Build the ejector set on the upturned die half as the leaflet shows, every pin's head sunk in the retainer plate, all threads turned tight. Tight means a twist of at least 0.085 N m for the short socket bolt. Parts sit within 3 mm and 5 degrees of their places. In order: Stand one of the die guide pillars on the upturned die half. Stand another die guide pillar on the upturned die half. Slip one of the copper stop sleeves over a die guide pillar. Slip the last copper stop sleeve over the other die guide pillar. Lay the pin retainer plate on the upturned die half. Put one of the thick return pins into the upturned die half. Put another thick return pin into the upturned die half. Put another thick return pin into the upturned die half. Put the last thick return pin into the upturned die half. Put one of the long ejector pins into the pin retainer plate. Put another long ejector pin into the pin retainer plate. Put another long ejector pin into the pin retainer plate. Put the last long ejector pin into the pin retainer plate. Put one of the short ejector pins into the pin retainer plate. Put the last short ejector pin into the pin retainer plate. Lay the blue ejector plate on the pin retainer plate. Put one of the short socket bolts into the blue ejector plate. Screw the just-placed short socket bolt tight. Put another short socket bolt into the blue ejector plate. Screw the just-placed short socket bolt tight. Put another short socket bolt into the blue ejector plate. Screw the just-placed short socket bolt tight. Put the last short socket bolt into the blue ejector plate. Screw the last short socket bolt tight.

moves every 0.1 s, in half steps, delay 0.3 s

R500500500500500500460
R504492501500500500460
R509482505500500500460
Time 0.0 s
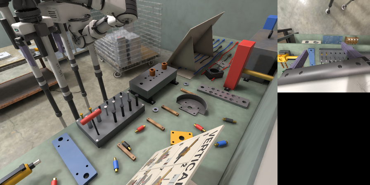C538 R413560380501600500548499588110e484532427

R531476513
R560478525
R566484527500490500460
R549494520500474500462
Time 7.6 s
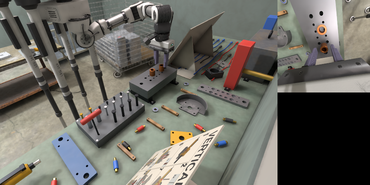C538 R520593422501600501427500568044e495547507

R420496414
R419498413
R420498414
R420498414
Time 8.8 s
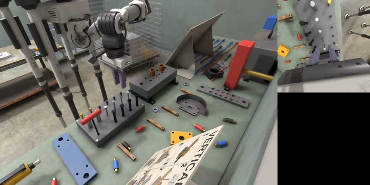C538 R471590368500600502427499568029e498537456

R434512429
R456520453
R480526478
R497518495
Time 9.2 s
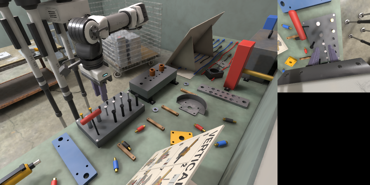C538 R457591352500600502427499568029e493540435

hold
R500500500
hold
R500504500
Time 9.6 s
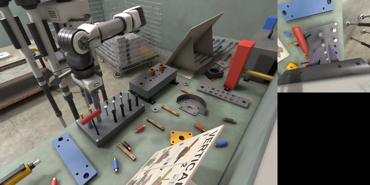C538 R455594351501600501427500568029e492542432

R501514498
R501528498
R501542498
R501550498498500499500
R503544500
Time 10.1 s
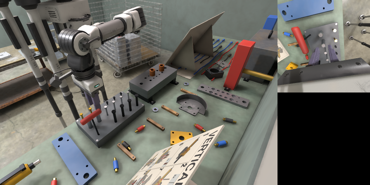C538 R456598350500600501427499568029e492543432

R502532501
R500514500
hold
R500500500
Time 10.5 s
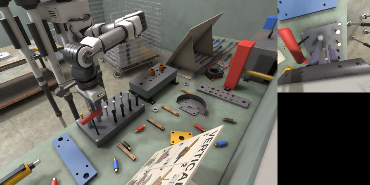C538 R456605350501600501427500568029e493547432

R500500500500500500481
hold
hold
hold
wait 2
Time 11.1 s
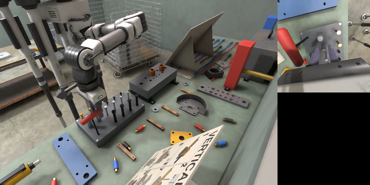C538 R456606350501600501427500568022e493547432

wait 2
R500488500
R500472500
R502442501
R505418504
R518404513
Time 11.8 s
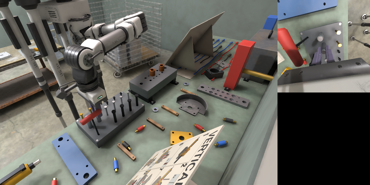C538 R456604350501600501427500568015e493546432

R533406526
R557426541
R575452553
R587476561
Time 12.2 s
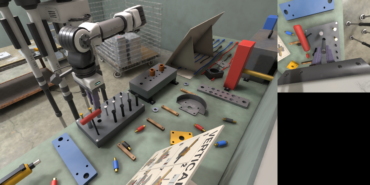C538 R458588352501600501427500568015e492538436

R590490563
R589498565
R589498568
R587498571
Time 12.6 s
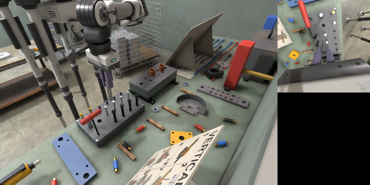C538 R473579363501600500427500568015e497537450

R586496572
R580498576
R576496580501500498500
R572496585
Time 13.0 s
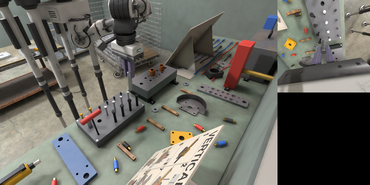C538 R491579377500600501427500568015e500539467

R570496588
R566498590
R562496591
R559496594e479496577
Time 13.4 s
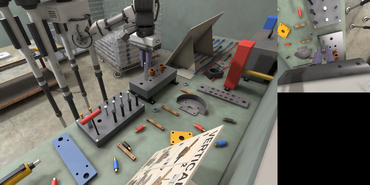C538 R508578396501600501427500568015e500541483

R558496596e471482578
R555498596e471488572
R555500593
R547520581
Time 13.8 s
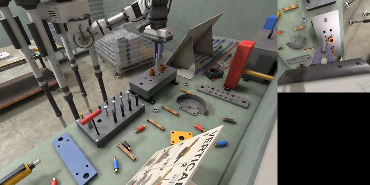C538 R521578415501600501427500568015e496541499

R538536564
R521542537
R510534516
R500520503
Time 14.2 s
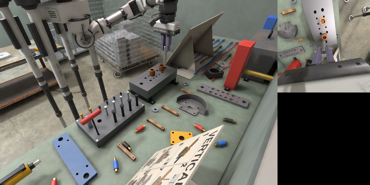C538 R529580431501600501427500568015e492544511

hold
hold
hold
R498500496
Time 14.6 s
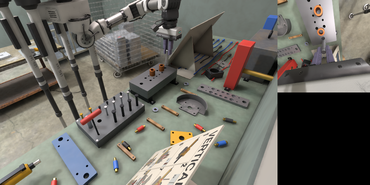C538 R531586434501600501427499568015e492547513

R495504493
R492506491
R491506492
R492504494
R494504495
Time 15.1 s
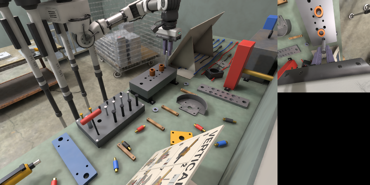C538 R530587433501600501427500568015e493547512

R497506497
R498508499
R500510500
R500512500
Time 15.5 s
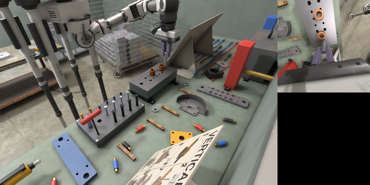C538 R529588432501600501427500568015e493548512

R500516500
R500520500
R500520500
R500516500
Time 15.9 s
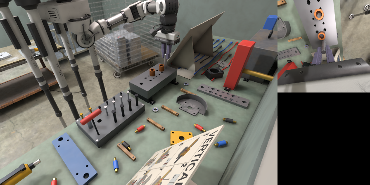C538 R529591432501600501427500568015e493549512

R502512501
R502508501
hold
hold
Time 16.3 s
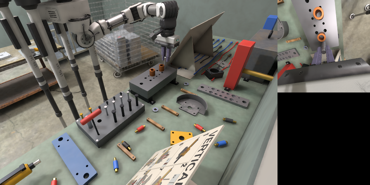C538 R529594432501600501427500568015e493551513

R500502500500500497514
hold
R500502500500500500500
hold
hold
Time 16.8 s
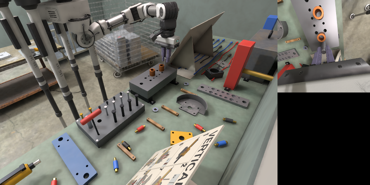C538 R529595432502600501427500568015e493551513

hold
R500498500
hold
hold
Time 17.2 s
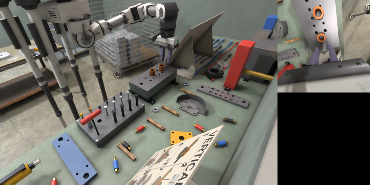C538 R529595432501600501427500568029e493551513

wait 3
R500488500
R498472499
R486452486
R471444470
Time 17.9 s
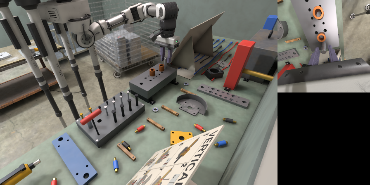C538 R529593432501600501427500568029e493551513

R450460445
R433484428
R424502417
R422506416
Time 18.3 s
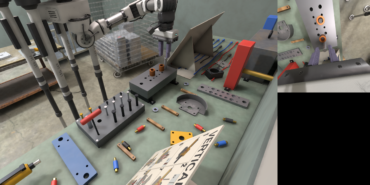C538 R524585426501600501427500568029e494545509

R422508416
R424508417
R424508417
R422508416
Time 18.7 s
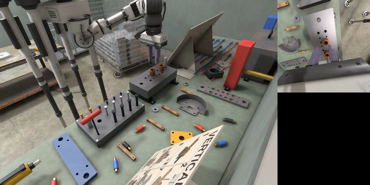C538 R508585409501600501427500568029e497542497

R422508416
R425508415
R425508415
R424508417
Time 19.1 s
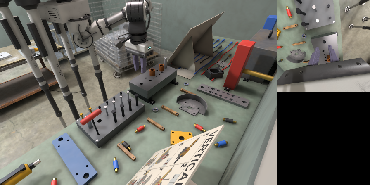C538 R493587392502600501427500568029e500539480

R424508417
R424508417
R424508417
R424508417
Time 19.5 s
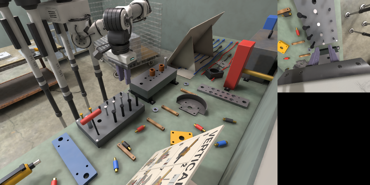C538 R476589372502600501427500568029e499537461

R424506417499500502500
R424508417
R430514422
R439522433
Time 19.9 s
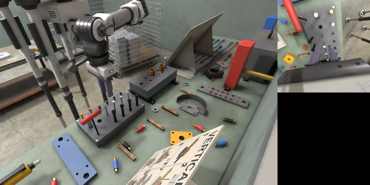C538 R462590357502600501427500568029e493536441

R461526456
R481526479
R495516493
hold
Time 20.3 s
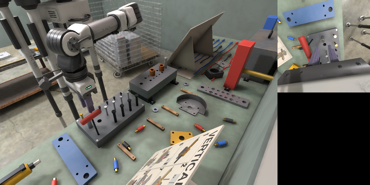C538 R450594344501600501427500568029e486539425

hold
R502500501
hold
hold
R500510500
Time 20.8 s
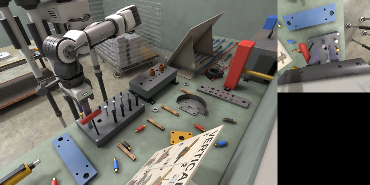C538 R449596343501600501427500568029e486539425

R500522500
R501536498
R501540498
R500536500
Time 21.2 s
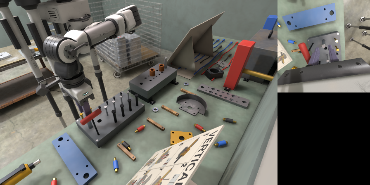C538 R449598343501600501427501568029e487540424

R500524500
R500512500
hold
hold
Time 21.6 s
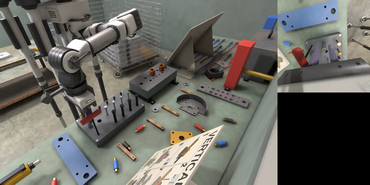C538 R449605343501600501427500568029e487544424

R500500500500500500481
hold
hold
hold
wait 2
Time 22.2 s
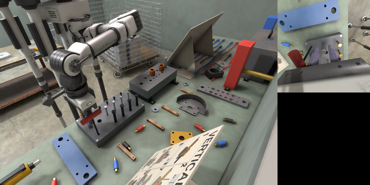C538 R449606343501600501427501568029e488544424

hold
R500500500500500500495
R500500500500500500504
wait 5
R500486500
R500470500
R502442504
R505420512
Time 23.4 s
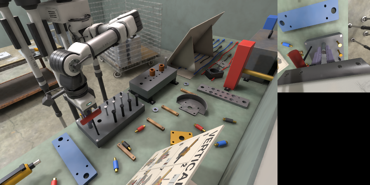C538 R449606343501600501427500568015e487544424

R516418540
R528434569e532494561
R540456592e545510580
R548474598502500501500
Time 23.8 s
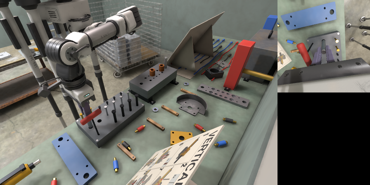C538 R450591346501600501427501568015e487537428

R551486601
R555490599
R565492594
R573492588
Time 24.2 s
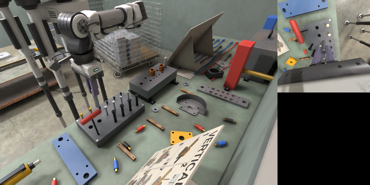C538 R459585365501600500427500568015e496538446

R580492578
R587490571e503500592
R593492563e498498582
R596494557
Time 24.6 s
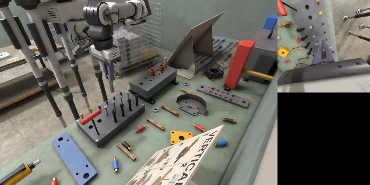C538 R471583382501600501427500568015e500540467

R590504552
R580516544
R554524530
R527526515
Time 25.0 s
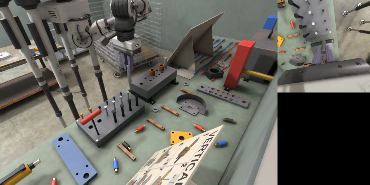C538 R490582394500600501427500568015e500542483

R507516504
hold
hold
R495502496
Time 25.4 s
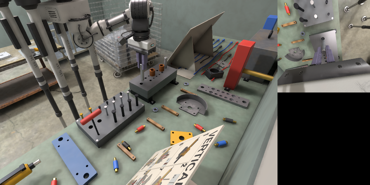C538 R499587400500600501427499568015e501545488

R494502492501500498500
R492504491
R492502491501500498500
R492502494
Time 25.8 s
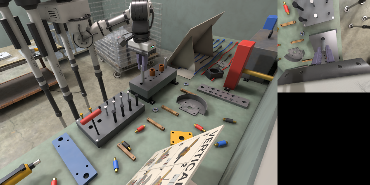C538 R499587399501600502427500568015e501545487

R494502495500500497500
R497504497
R498508499
R500512500
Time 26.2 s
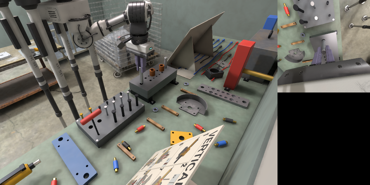C538 R498588398502600502427500568015e501545485

R500514500
R502516501
R502518501
R500518500
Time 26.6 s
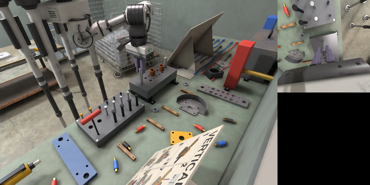C538 R497591397503600502427501568015e501545485

R500516500
R500512500
R500508500
hold
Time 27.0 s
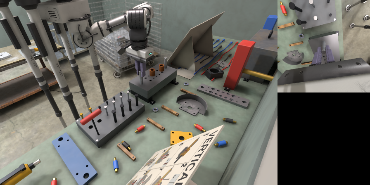C538 R498594398502600502427500568015e502547486

hold
R500502500500500500514
hold
hold
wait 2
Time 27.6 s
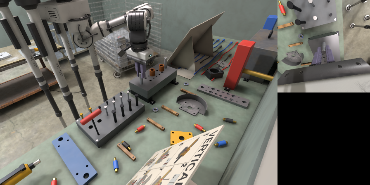C538 R497595398503600502427501568019e502548486

hold
hold
R500486500
R503472503500500500515
R514454514
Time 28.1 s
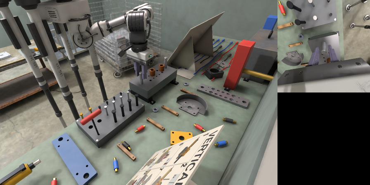C538 R497595398503600502427501568029e502548486

R528448532
R550464555
R567488572499500502500
R576504580e481506573
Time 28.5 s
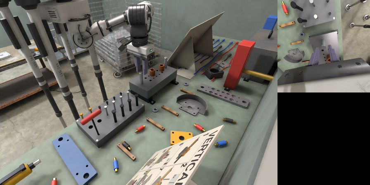C538 R501586402503600502427501568032e500545488

R576508580e473490569
R570512575e475494560
R564518567e484512547
R542524543e493518530
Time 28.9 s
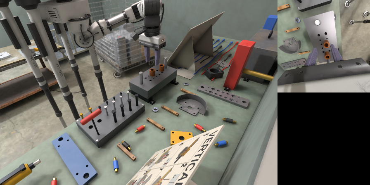C538 R514586416502600501427500568044e496545502

R520526520e497514516
R505516504500500500500
R502506501
hold
